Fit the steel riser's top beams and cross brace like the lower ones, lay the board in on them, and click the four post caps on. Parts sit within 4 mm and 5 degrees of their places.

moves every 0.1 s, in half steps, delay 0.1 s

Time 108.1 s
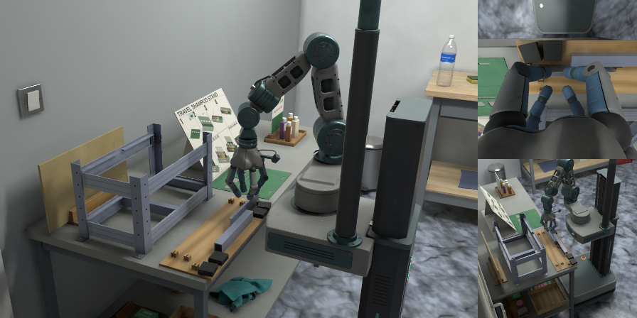C522 R505679610500600500406500466037t500472658i528500657m500528657r472500657e554563610

R500538500
R500528500
R500516500
hold
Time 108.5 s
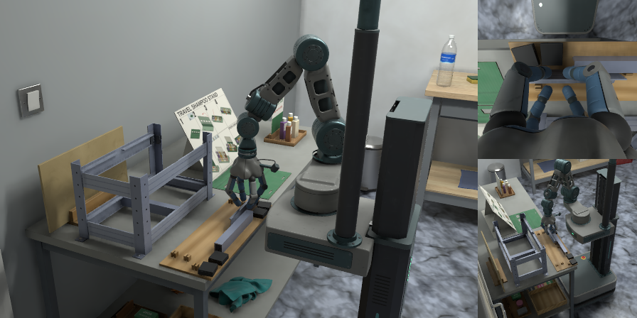C522 R505687610500600500406500466037t500472658i528500657m500528657r472500657e548564610

R500502500
hold
hold
hold
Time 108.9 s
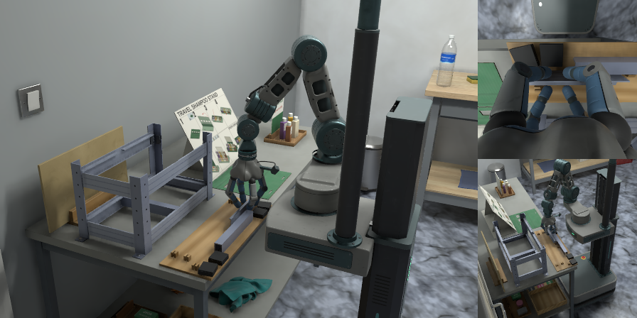C522 R505687610500600500406500466037t500472658i528500657m500528657r472500657e548565610

Rt500506499i496500500m500496500r505500500
hold
Rt500505500m500496500r505500500
Rt500504500i496500500m500496500r505500500
Rt500504500i496500500m500496500r505500500
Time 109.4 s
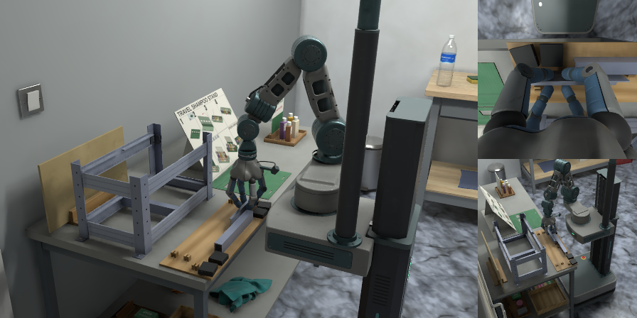C522 R505687610500600500406500466026t500478658i523500657m500523657r478500658e548565610

Rt500499500m500496500r499500500
Rt500501500i499500500m500499500r502500499
Rt500505498i494500497m500494497r508500496
Rt500510496i489500495m500489495r515500494
Rt500511495i486500493m500485493r517500492
Rr515500493
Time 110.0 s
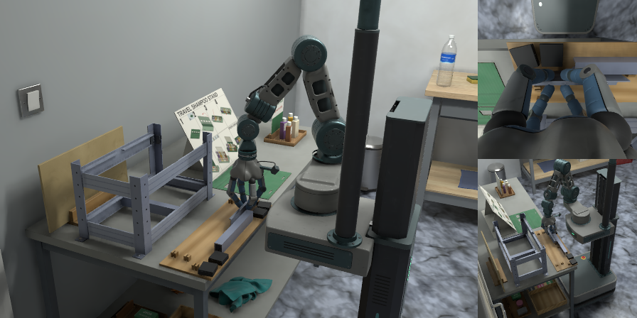C522 R505688610500600500406500466021t500480657i521500657m500520657r480500657e548565610

hold
R500488498m500488494
R500470500
R500458500
R500454500
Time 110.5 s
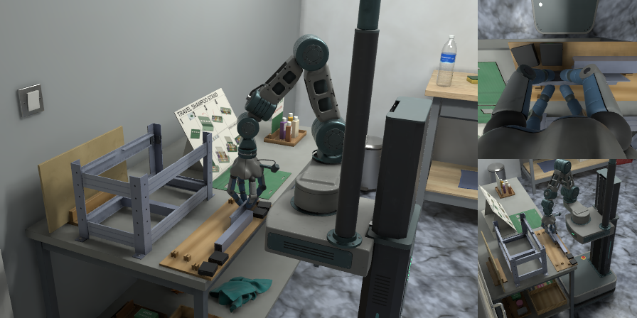C522 R505682610500600500406500466021t500480657i521500657m500520657r480500657e553563610

R500464500
R500480500
hold
hold
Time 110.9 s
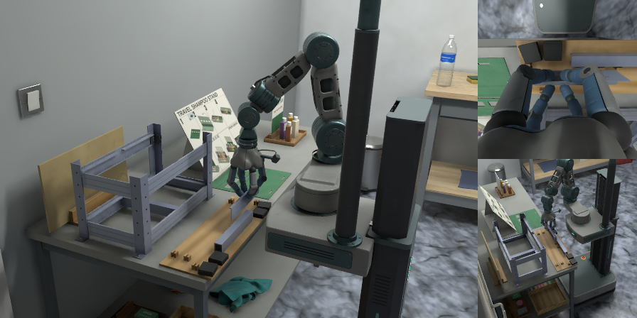C522 R505677610500600500406500466021t500480657i521500657m500520657r480500657e557562610

hold
R500482500501500506500
R502460500502498512500
R502428502504492522500
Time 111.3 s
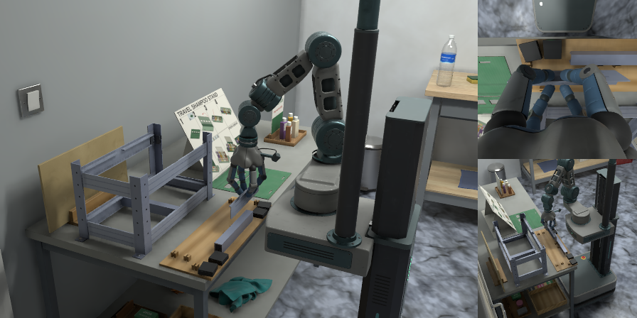C522 R505674610496600501406497465021t500480657i521500657m500520657r480500657e562561610

R501400504508484527500e623496493
R498382511511470526500i487499494r514499494e624504495
R497376513515456523500i487499494r514499494e604512499
R489376518520442516500i487499494r514499494
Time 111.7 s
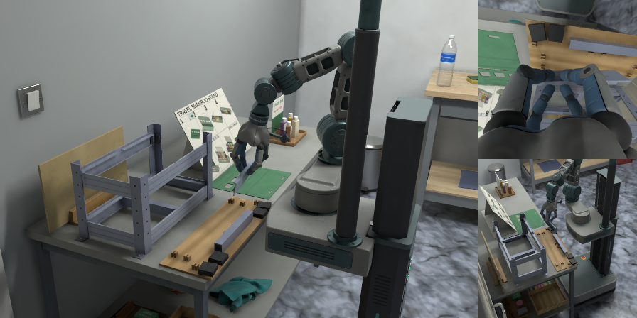C522 R504650612476597506418483446021t500480657i521500657m500520657r480500657e587562609

R487376525525434511500i487499494r514498493
R472382532526428507500i487498493r514498493
R453392540527428501500i487498493r514498493
R429416551525432493500i487498493r514498493
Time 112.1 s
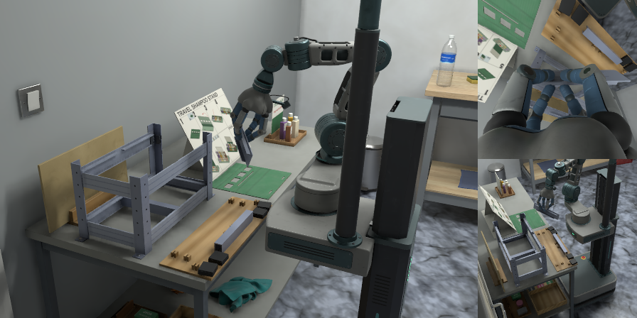C522 R497623620467594508462495408021t500480657i521500656m500520657r480500657e592564610

R408440560520438486500i487498494r514498493
R391466565514446481500i487498494r514498493
R385486566510456480500i487498494r514498493
R383502565506462478500i487498494r514498493
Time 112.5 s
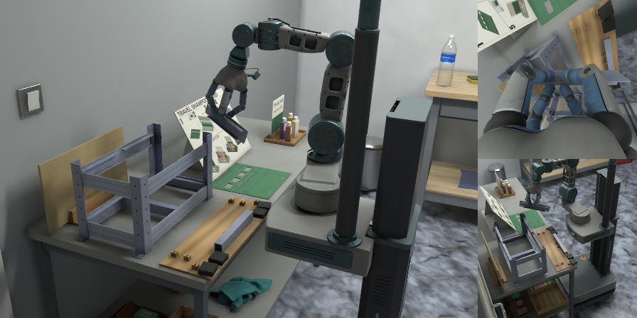C522 R478616631477597506495505400021t500480657i521500656m500520657r480500657e564561612

R383510565502466479500i487498494r514498493
R383514565501468477500i487498494r514498493
R385514564500468478500i487498494r514498493
R388520560498468480500i487498494r514498493
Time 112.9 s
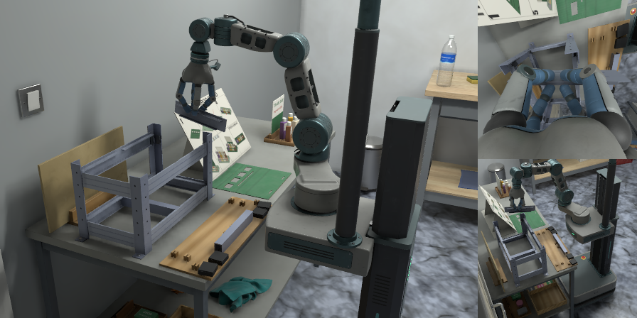C522 R454618645492600502521504402021t500480657i521500656m500520657r480500657e527566621

R401530555496472482500i487498494r514498493
R436550537498482490500i487497494r514497493
R476564521501494496500i487497494r514497493
R500556508i487497494r514497493
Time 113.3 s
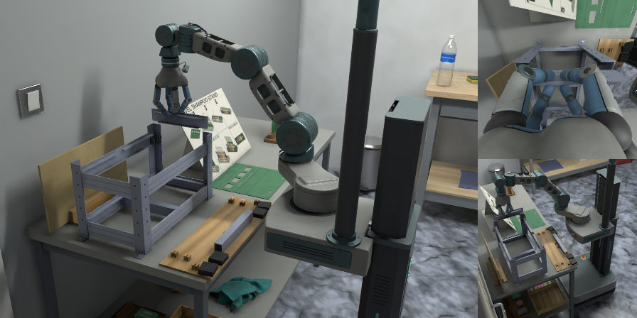C522 R441628653502600500535499406021t500480657i521500656m500520657r480500657e506576627

R503542504i487497494r514497493
R500526502i487497494r514497493
R502512500i487497494r514497493
Ri487497494r514497493
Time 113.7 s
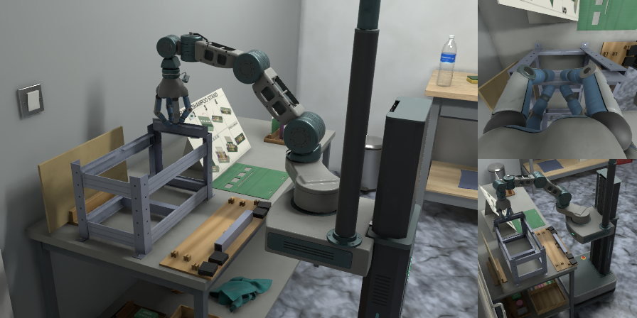C522 R441634654501600500534500406021t500480657i521500656m500520657r480500657e507580630

Ri487497494r514497493
Ri487497494m500489494r514497493
Ri487497494r514497493
R500500502i487497494r514497493
R501508504498500500500i487497494m500489495r514497493
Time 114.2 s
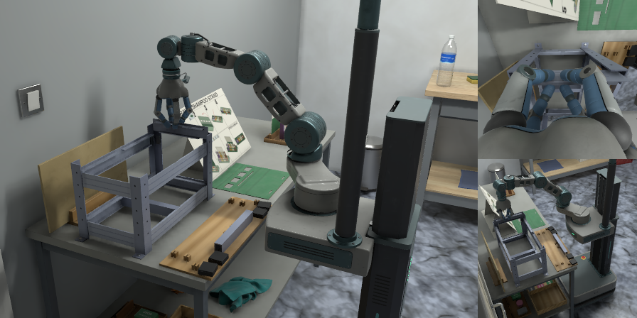C522 R441634654501600500534500406021t500480657i521500656m500520656r480500657e507579630

R502518508i487497494r514497493
R501526506498500502500i487497494r514497493
R503530505498500502500t500510495i487497494r514497493
R503532504i487497494r514497493
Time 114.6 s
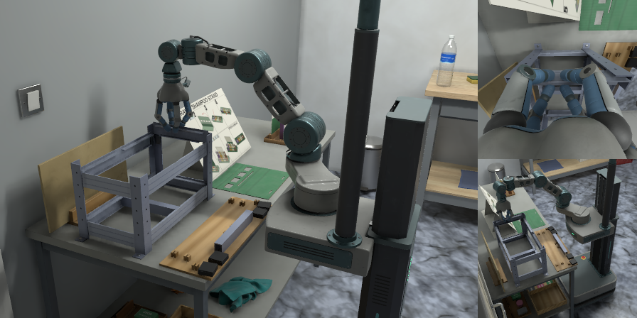C522 R441640655500600499534499406021t500480657i521500656m500520656r480500657e509579631

R500532500i487497494r514497493
R500528500i487497494r514497493e500502498
R500520500i487497494r514497493
R500512500i487497494r514497493
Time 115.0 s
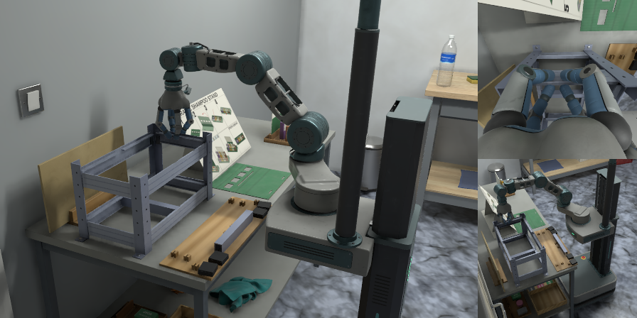C522 R441645656500600499534499406021t500480657i521500656m500520656r480500657e509580630

R500506500i487497494r514497493
Ri487497494r514497493
Ri487497494r514497493
Ri487497494r514497493
Ri487497494m500490495r514497493
Ri487497494r514497493
Ri487497494r514497493
R500502500t500507497i490497496m500492497r511497495
Rt500502499i497499499m500497499r504499499
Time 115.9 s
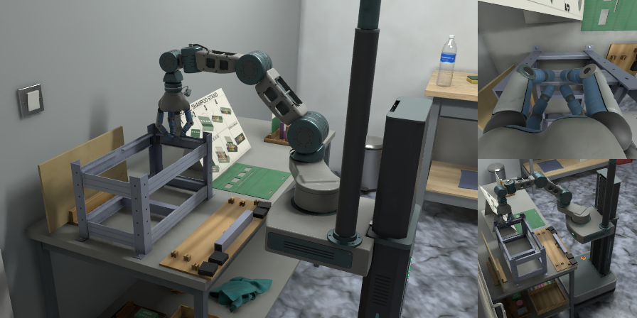C522 R441646656500600499534499406021t500480657i521500656m500520656r480500657e509580630

Rt500499500i501500500m500501500r499500500
Rt500497500i503500500m500503500r497500500
Rt500495500i505500500m500505500r495500500
Rt500488500i512500500m500512500r488500499
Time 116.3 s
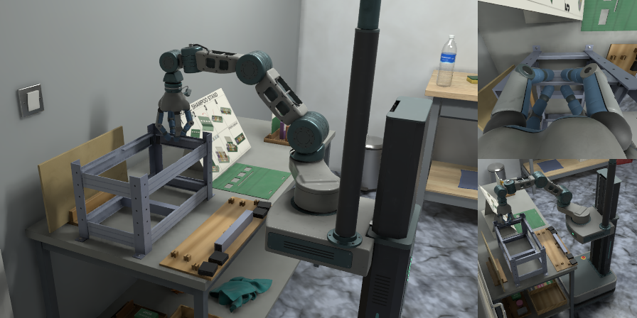C522 R441646656500600499534499406028t500477657i524500657m500523657r476500658e509580630

Rt500489500i512500500m500511500r489500499
Rt500494501i506500501m500506501r493500500
R500496500r498500500
R500482500
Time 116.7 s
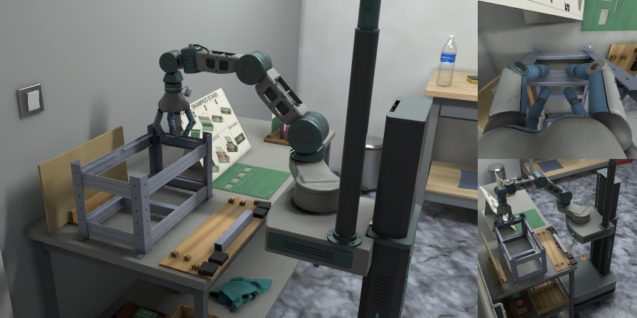C522 R441646656500600499534499406047t500467658i533500657m500533658r467500657e509580630

R504462497t500498500i501500500m500502500r499500500
R513438483500508502500
R528426466501518504500
R550448435500534508500i501500500e576436454
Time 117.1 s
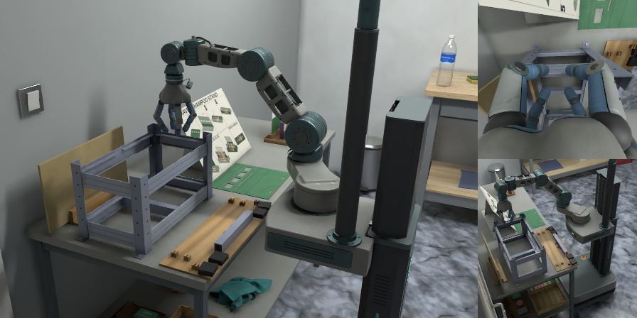C522 R444634652498600499529500404050t500465658i534500657m500534658r466500657e513574628

R571484410498548513500
R585502395499556515500
R587504395497556515500
R585508395495556515500
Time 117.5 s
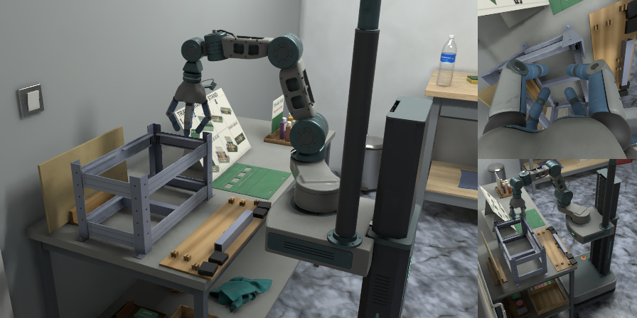C522 R460633631487599502491501400050t500465658i534500657m500535658r466500657e539563616

R583510395493556514500
R585512397489556515500
R583516397486554513500
R581528398482554510500
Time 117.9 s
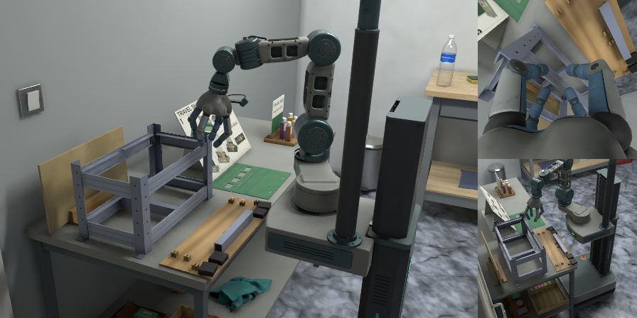C522 R477635610476597504452491413050t500465658i534500657m500535658r466500657e563561614

R578540402476554505500e562508526
R572562412469552498500e542504514
R564580424462548493500e523498493
R549602441458542484500e494492473
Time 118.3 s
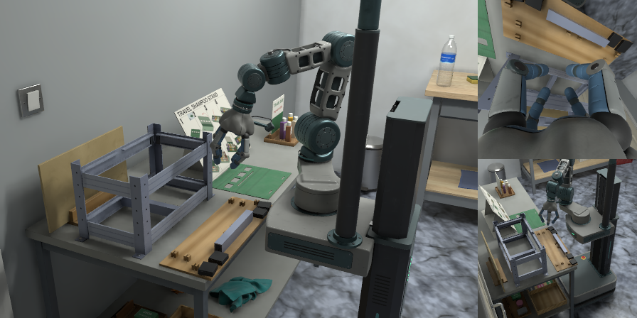C522 R493650589474596492421474445051t500465658i534500657m500535658r466500657e573562617

R540614455454536477500e460488455
R530618467458528476500e432496457
R522610477465522481500e415506472
R512584487479512488500e428514488
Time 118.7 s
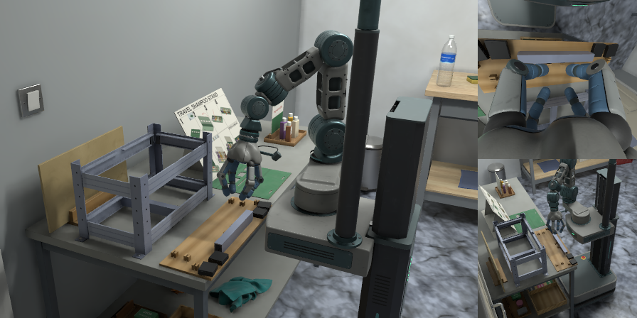C522 R499671583484595473409475467051t500465658i534500657m500535658r466500657e561561610

R505554495e454514493
R502528498496500499500
R500512500
hold
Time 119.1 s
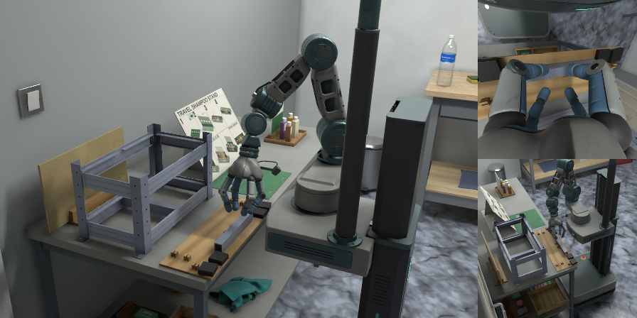C522 R499679582486594469408476470051t500465658i534500657m500535658r466500657e555563609

hold
hold
R500514502
R500528502
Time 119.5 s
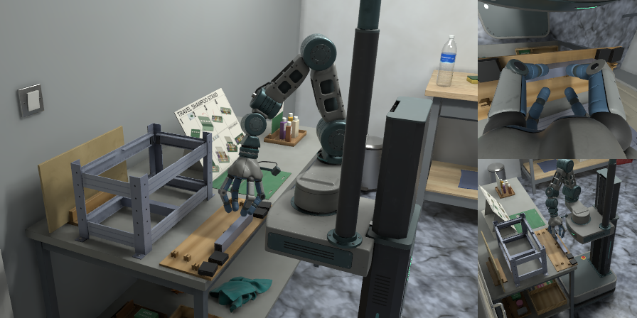C522 R499681582486594469408476469051t500465658i534500657m500535658r466500657e554564609

R500542502
R500548502
R500544502
R500532500
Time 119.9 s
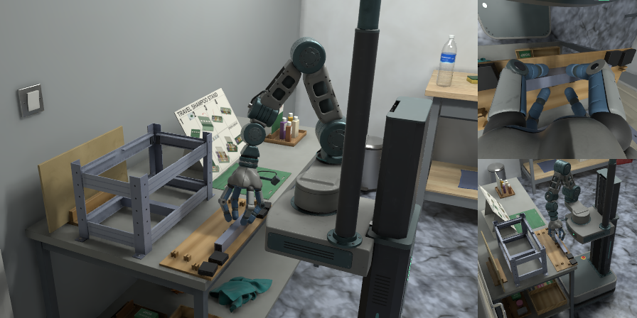C522 R499689582486594468408476469051t500465658i534500657m500535658r466500657e545567609

R500516500
R500506500
hold
hold
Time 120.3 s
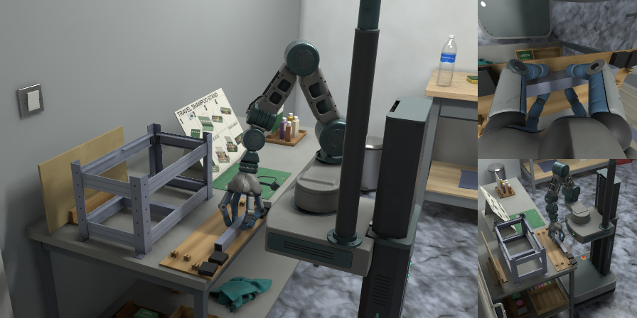C522 R499691582486594469408476469051t500465658i534500657m500535658r466500657e543568609

R500500498
hold
Rt500506500i495500500m500495500r505500500
hold
Rt500506500i495500500m500495500r505500500
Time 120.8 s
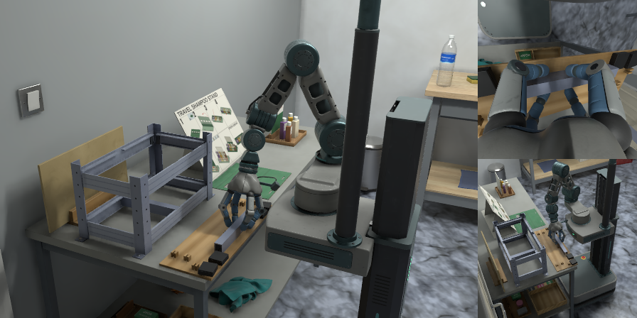C522 R499691582486594469408476469043t500469658i531500657m500532658r469500657e543568609

Rt500506500i495500500m500495500r505500500
Rt500506500i495500500m500495500r505500500
Rt500502499i499500499m500498499r501500499
Rt500508496i488500495m500488495r512500495
Rt500516492i478500489m500477489r523500489
Rt500521490i471500485m500470484r530500484
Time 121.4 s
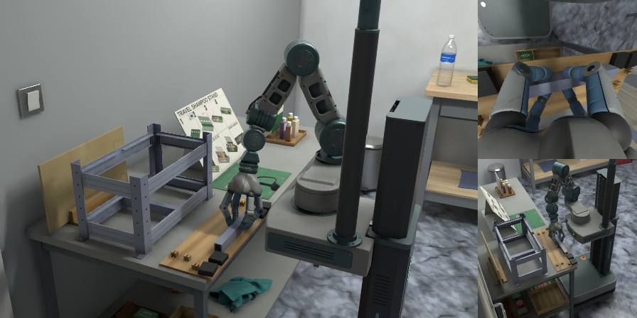C522 R499691582486594469408476469034t500474657i526500657m500527657r473500657e543568609

Rt500519490
R500496500
R500480500
R500462500t500518491
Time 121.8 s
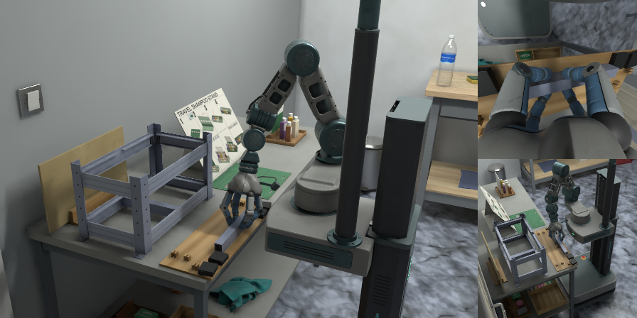C522 R499690582486594469408476469033t500475656i526500656m500526657r474500657e544567609

R500454500
R500458500
R498472500
R498488500
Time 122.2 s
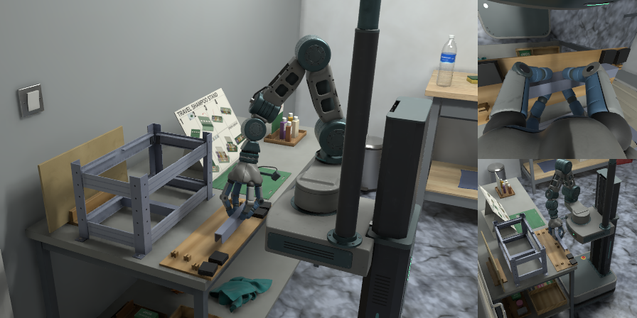C522 R499682582486594469408476469033t500475656i526500656m500526657r474500657e552564609

R500496500
hold
hold
hold
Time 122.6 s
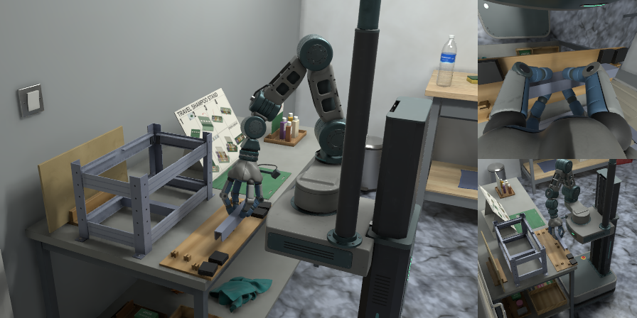C522 R499681582486594469408476469033t500475656i526500656m500526657r474500657e552564609

R500484500
R498462500500502500500
R496428501500508500500
R492402500500518498500
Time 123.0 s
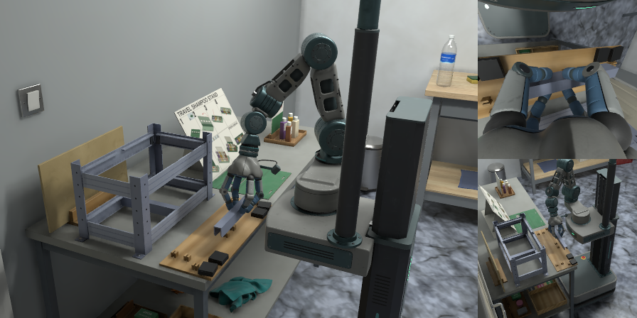C522 R499673582485594469407476472033t500475656i526500656m500526657r474500657e559562609

R485384499500534498500e584492493
R477378497497550496500e576496491
R471376496495566497500
R461380500493574497500
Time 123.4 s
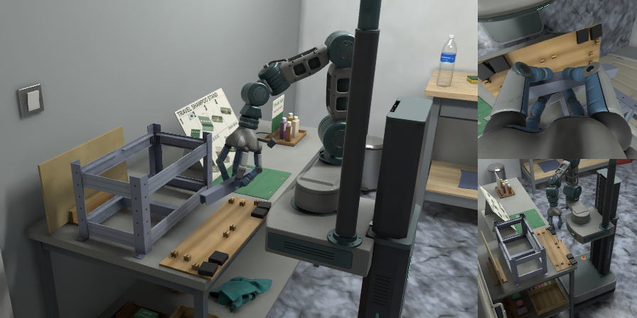C522 R493645582475594476403478512033t500475656i526500656m500526657r474500657e575561608

R442390508494578499500e508500517
R424406516494580499500
R401434526496576499500
R390460533500566498500
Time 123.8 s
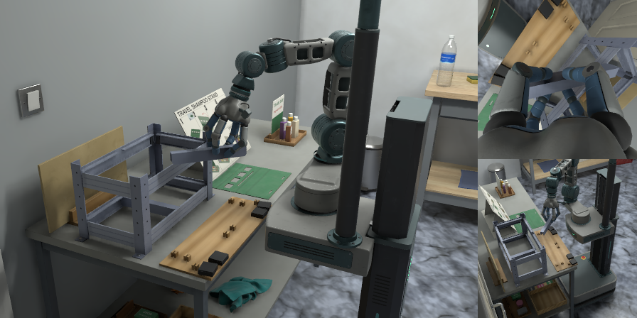C522 R479628586467594487421480558033t500475656i526500656m500526657r474500657e570561611

R383484538504556499500
R379502545506550499500
R379512547506546501500
R381518547508542500500
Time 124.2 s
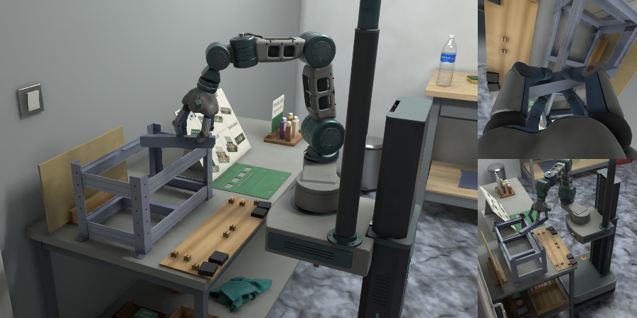C522 R454627595467594502448480583033t500475656i526500656m500526657r474500657e546563608

R388526543509538502500
R401534536509532504500t500517492m499471484e399534476
R438538525507522505500
R474534513
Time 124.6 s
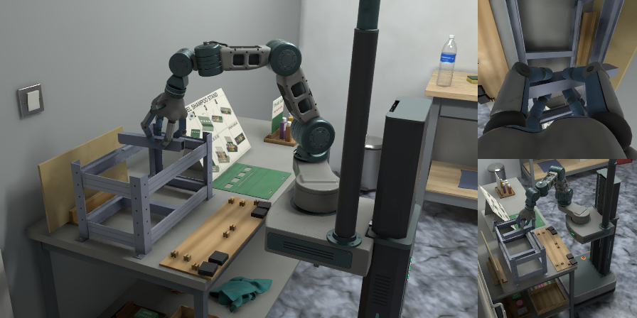C522 R435633603469594514468476592033t500475656i526500656m500526657r474500657e525569604

R493522506502502502500
R498512502
hold
Rm499471484
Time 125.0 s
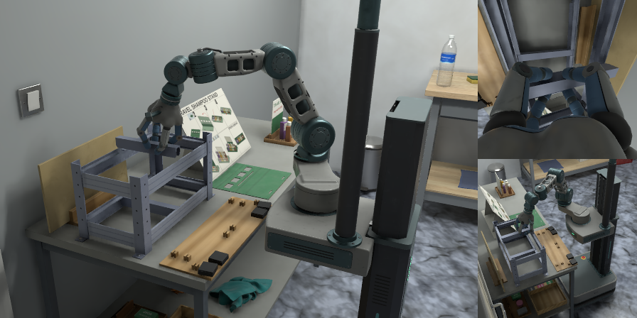C522 R434636604469594515470475592033t500475656i526500656m500526657r474500657e524569604

Rm499471484
Rm499471484
R500500500m499471484
R501510504500500502500m499471484
R501524506m499471484
